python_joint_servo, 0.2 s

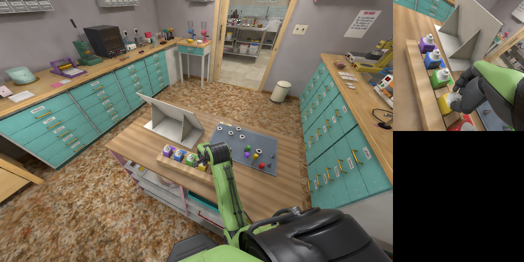R joints 4 1 129 -97 1, 456 -158 115, 0 0 -100, 100 -1 0, 22, tips 14 23 125, 23 59 126, 6 60 125, -10 43 56. Torso joints 769. Base. Head -17 46. Camera 127 -24 685, 66 -21 -72, -30 -95 0
arm.servo_j([0.076, 0.010, 2.257, -1.687, 0.016])
arm.gripper.move(0.022)
arm.move_thumb(0.014, 0.023, 0.125)
arm.move_index(0.023, 0.059, 0.126)
arm.move_middle(0.006, 0.060, 0.125)
arm.move_ring(-0.010, 0.043, 0.056)
torso.move(0.769)
base.move(0.000, 0.000, 0.000)
head.move(-0.301, 0.801)

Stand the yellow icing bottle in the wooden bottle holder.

arm.servo_j([0.099, 0.011, 2.276, -1.730, 0.016])
arm.gripper.move(0.040)
arm.move_thumb(0.015, 0.015, 0.125)
arm.move_index(0.023, 0.072, 0.126)
arm.move_middle(0.006, 0.072, 0.125)
arm.move_ring(-0.010, 0.042, 0.061)
